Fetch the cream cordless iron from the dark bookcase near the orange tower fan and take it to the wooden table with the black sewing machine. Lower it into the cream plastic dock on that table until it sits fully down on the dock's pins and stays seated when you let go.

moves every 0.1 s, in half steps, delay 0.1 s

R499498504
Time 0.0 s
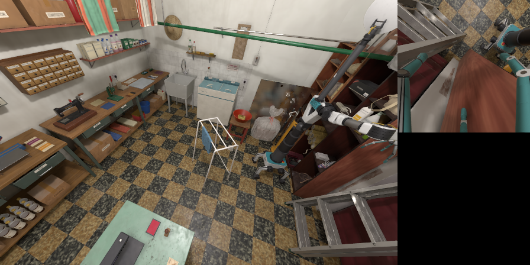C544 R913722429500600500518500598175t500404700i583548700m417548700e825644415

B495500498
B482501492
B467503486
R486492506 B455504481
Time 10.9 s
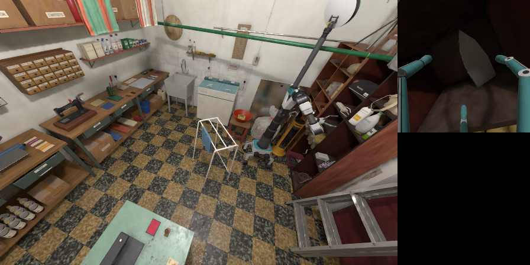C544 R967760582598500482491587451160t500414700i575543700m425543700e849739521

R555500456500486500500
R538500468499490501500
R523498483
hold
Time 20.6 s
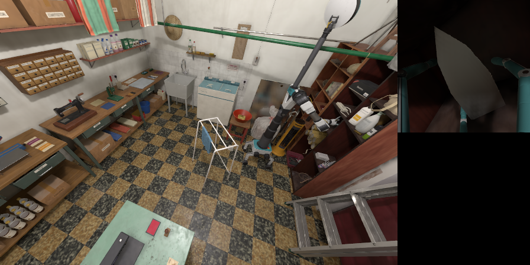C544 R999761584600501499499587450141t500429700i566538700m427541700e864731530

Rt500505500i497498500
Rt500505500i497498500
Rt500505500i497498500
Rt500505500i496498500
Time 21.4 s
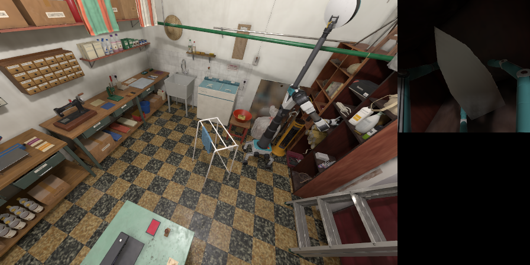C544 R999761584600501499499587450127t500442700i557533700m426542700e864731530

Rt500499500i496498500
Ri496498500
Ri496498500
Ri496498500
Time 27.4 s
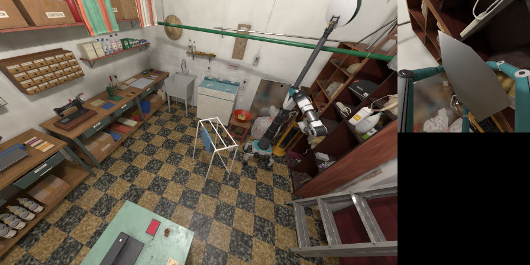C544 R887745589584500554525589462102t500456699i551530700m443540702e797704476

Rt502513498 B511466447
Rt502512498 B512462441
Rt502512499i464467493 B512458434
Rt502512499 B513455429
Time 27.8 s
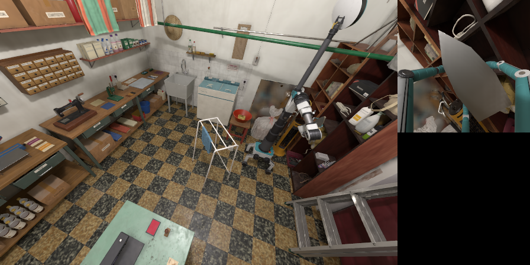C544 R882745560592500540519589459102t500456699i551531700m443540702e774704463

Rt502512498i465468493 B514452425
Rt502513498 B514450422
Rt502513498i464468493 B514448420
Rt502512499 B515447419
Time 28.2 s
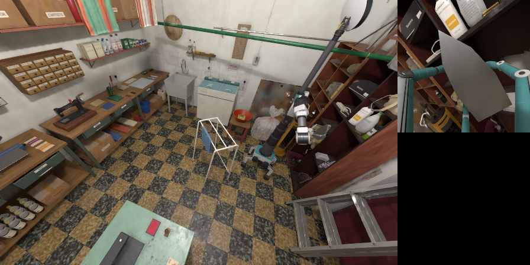C544 R866745522598500519509589456102t500456699i551531700m443540702e740704452

Rt502512498 B515447418
Rt502512498 B514447418
Rt502512498 B514448420
Rt502512499i465468493 B514450423
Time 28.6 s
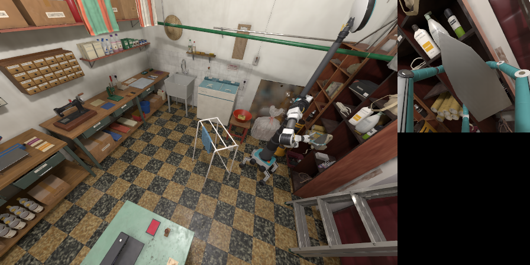C544 R839745485600500494498589455102t500456699i551531700m443540702e700704449

Rt502512499 B514453426
Rt502512499i464468493 B513456430
Rt502513498 B512459436
Rt502513498 B511463442
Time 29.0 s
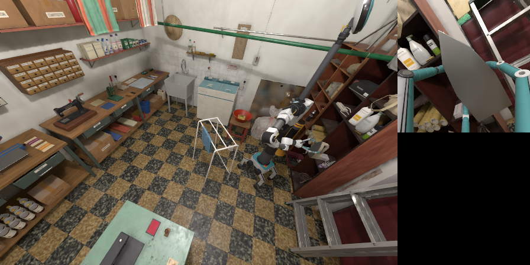C544 R807745459596500472488589456103t500456699i551531700m443540702e664705454

Rt502512498m514497501 B510467448
Rt502512498 B509471455
Rt502512498 B507476464
Rt502512499 B506482472
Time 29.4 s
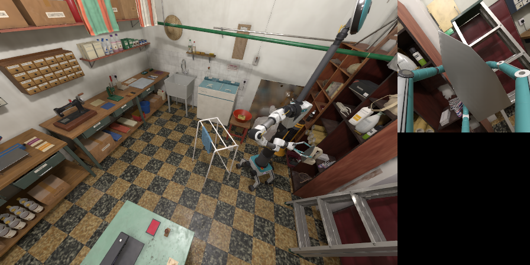C544 R782745445590500457481589459102t500456699i551531700m443540702e640705463

Rt502512499 B504488480
Rt502512499 B502494489
Rt502513498 B502498495
R507494504t502512498 B506499493
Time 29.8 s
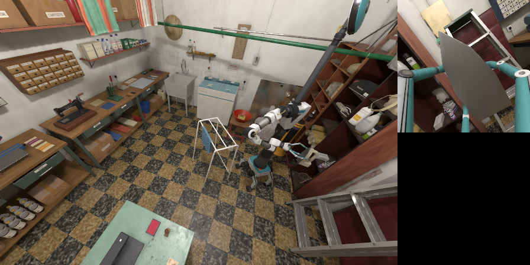C544 R770745440587500451478589460102t500456699i551531700m443540702e631705467

Rt502512498 B513497485
Rt502512498 B521494476
Rt502512499 B528491467
Rt502512499 B534489459
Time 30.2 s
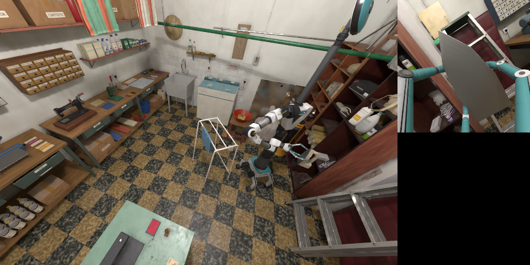C544 R768745435585500447476589461102t500456699i551531700m443539702e628705468

Rt502512499 B541487451
Rt502513498 B546486444
Rt502513498 B551485438
Rt502513498 B555483433
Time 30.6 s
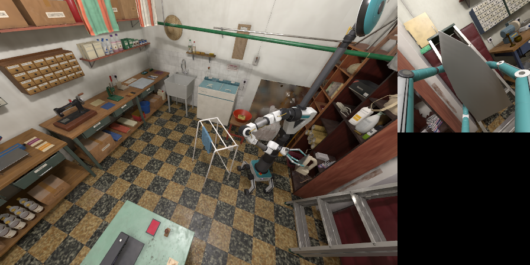C544 R751745417576500436471589465102t500456699i551531700m443540702e618704470

Rt502512498 B559481428
Rt502512498 B562480424
Rt502512499 B564479421
Rt502512499 B566478419
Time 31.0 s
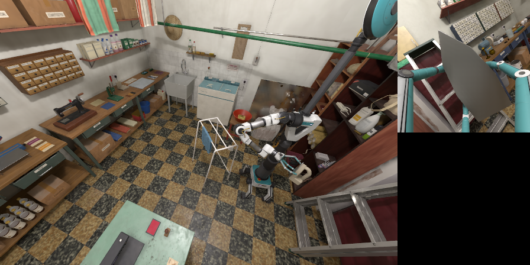C544 R724745394561500421464589472102t500456698i551531700m443540702e605704475

Rt502512499 B567477418
Rt502513498 B567477418
Rt502513498 B565478419
Rt502512498 B564479422
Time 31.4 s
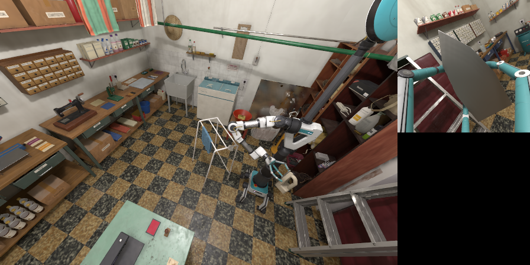C544 R687745377539500408458589482102t500456699i551531700m443540702e592704485

Rt502512498 B562480425
Rt502512498 B558481428
Rt502512498 B554482433
Rt502512498 B550484439
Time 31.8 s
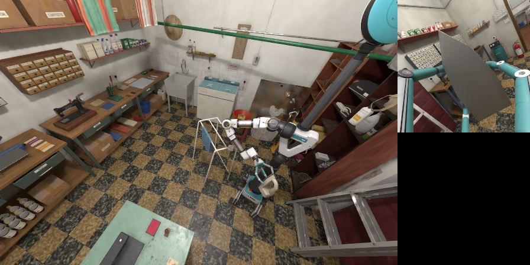C544 R650745369517500402455589492102t500456698i551531700m443540702e582704496

Rt502512499 B545486445
Rt502512499 B539488452
Rt502512499 B533491459
Rt502512498 B527493467
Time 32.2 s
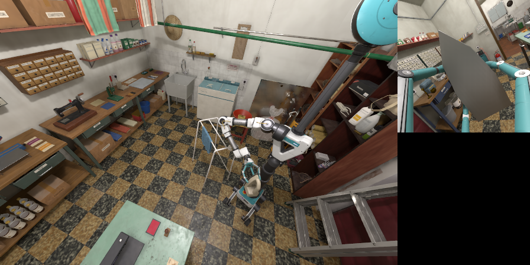C544 R622745369500500400455589499102t500456699i551531700m443540702e576704505

Rt502512498 B520495476
Rt502512498 B513496485
Rt502512498
Rt502512499 B503500497
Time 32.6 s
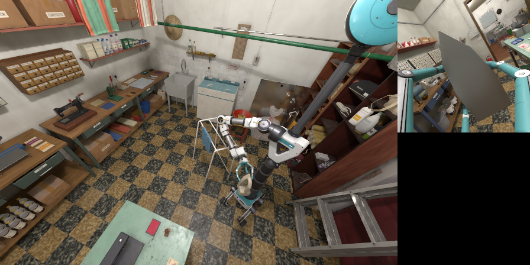C544 R609745371493500400455589503102t500456698i551531700m443540702e574705510

Rt502512499 B506501495
Rt502512499 B513501491
Rt502512499i463468493m514497501 B519500486
Rt502512499 B524500482
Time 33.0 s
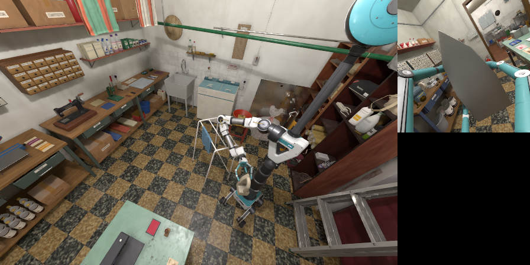C544 R607745370491500400455589504102t500456699i551530700m443539702e573705509

Rt502513498i464468493 B529500478
Rt502513498 B535501474
Rt502513498 B540501471
Rt502512498 B544501468
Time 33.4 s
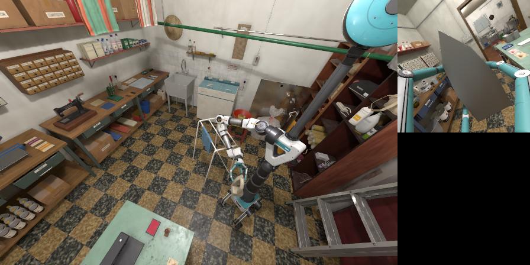C544 R594745368484499401455589507102t500456699i551531700m443539702e570705509

Rt502512498 B548501464
Rt502512498 B552500460
Rt502512498 B556500458
Rt502512498 B560500456
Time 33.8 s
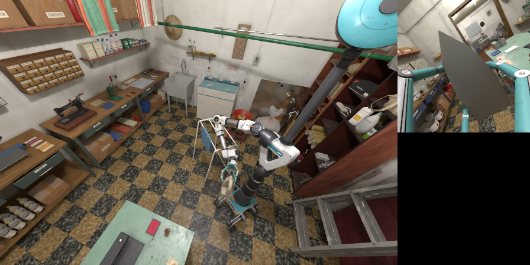C544 R572745365474500403456589511102t500456698i551530700m443539702e564705508

Rt502512499 B563500453
Rt502512499 B566500451
Rt502512499 B568500449
Rt502513498 B570500447
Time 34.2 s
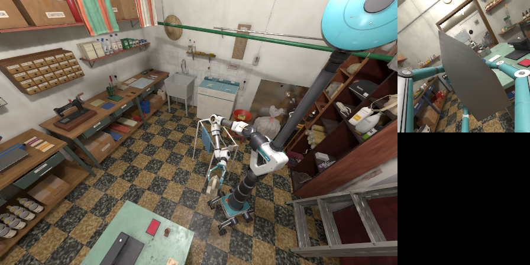C544 R543745365461500408458589518102t500456699i551530700m443539702e555704509

Rt502513498 B572499446
Rt502513498 B573499446
Rt502512499 B574500445
Rt502512499 B574500445
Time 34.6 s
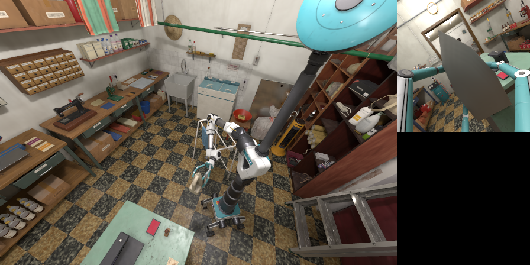C544 R511745371446500416462589524102t500456698i551531700m443539702e546704511

Rt502512499 B574500445
Rt502513498 B574499445
Rt502513498 B573499445
Rt502513498 B571499447
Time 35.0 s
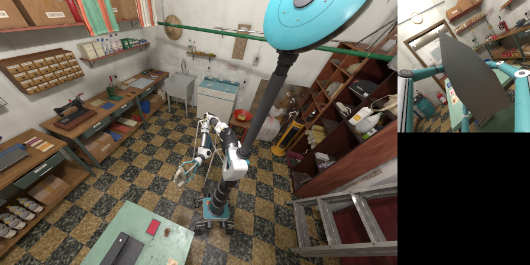C544 R479745382433500426466589530102t500456699i551530700m443539702e537704514

Rt502512498 B569500449
Rt502512499 B567500450
Rt502512499 B565500451
Rt502512498 B562500454
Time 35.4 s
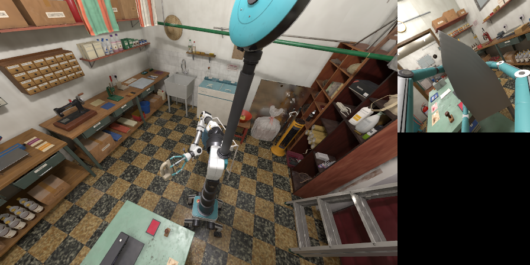C544 R451745398422500437471589535102t500456699i551531700m443539702e529704518

Rt502513498 B558500457
Rt502513498 B554500459
Rt502512499 B551501462
Rt502512499 B547501465
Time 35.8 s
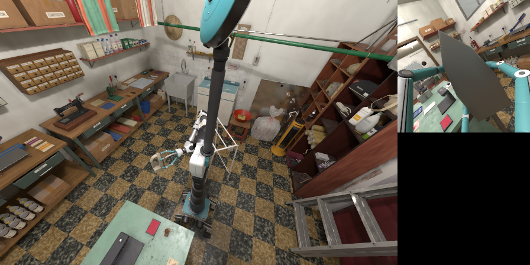C544 R429745414414500448476589539102t500456699i551531700m443539702e523704523

Rt502512498 B542501469
Rt502513498 B537500472
Rt502513498 B532500476
Rt502512499 B527501480
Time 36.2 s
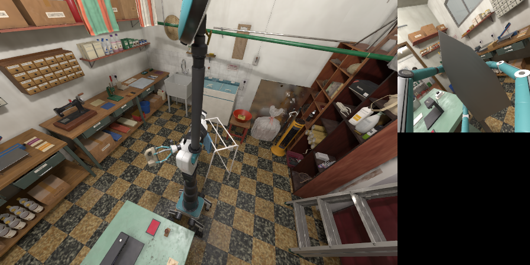C544 R415745427410500457480589541102t500456699i551531700m443539702e519704527

Rt502512499 B521501484
Rt502512498 B516501488
Rt502513498 B511500492
Rt502513498
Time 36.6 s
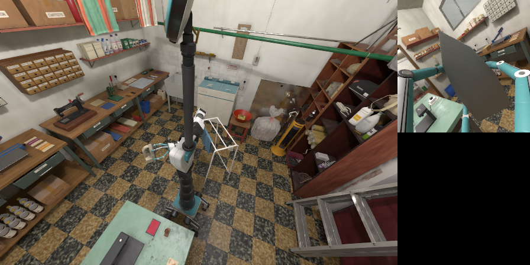C544 R408745435408500462482589542102t500456699i551530700m443539702e516705529

Rt502512499 B503500500
Rt502512499 B506500503
Rt502512498 B512500505
Rt502513498 B517500509
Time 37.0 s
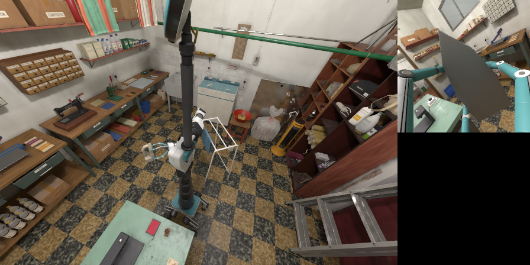C544 R406745436407499462482589542102t500456699i551530700m443539702e515705530

Rt502513498 B523501512
Rt502512498 B529501514
Rt502512498 B535501516
Rt502512498 B539500519
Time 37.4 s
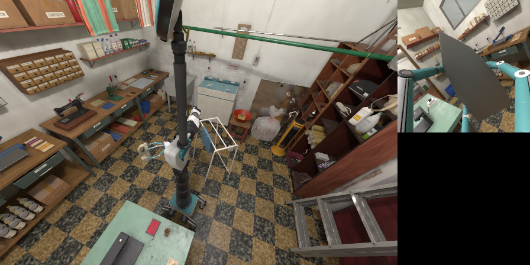C544 R396745437409499459481589541102t500456699i551531700m443539702e501705535

Rt502512499 B544501522
Rt502512499 B549501524
Rt502512499 B553502526
Rt502513498 B556502528
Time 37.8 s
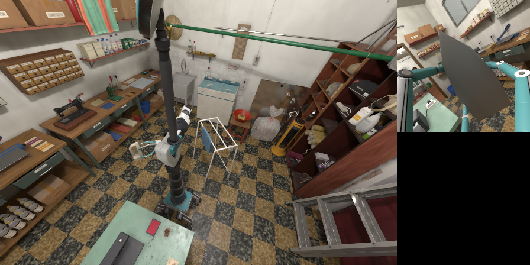C544 R376745439412499453478589540102t500456699i551530700m443539702e474705543

Rt502513498 B560502530
Rt502513498 B563502531
Rt502512498 B566502532
Rt502512499 B568502534
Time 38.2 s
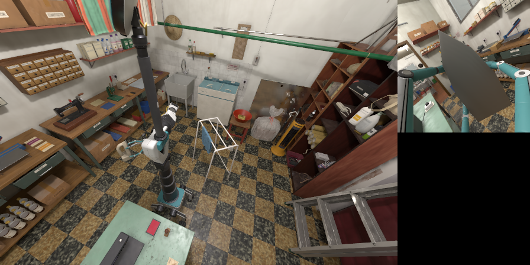C544 R348745439416500446475589538102t500456699i551531700m443539702e437705552

Rt502512499 B571503535
Rt502512499 B572503536
Rt502513498 B573503536
Rt502513498 B574503537
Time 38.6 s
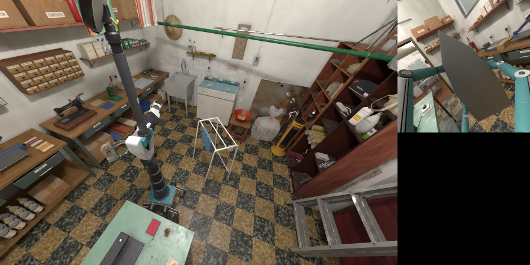C544 R315745437422500437471589535102t500456699i551530700m443539702e392705558

Rt502513498 B574503537
Rt502512498 B573503536
Rt502512499 B573503536
Rt502512499 B572502536
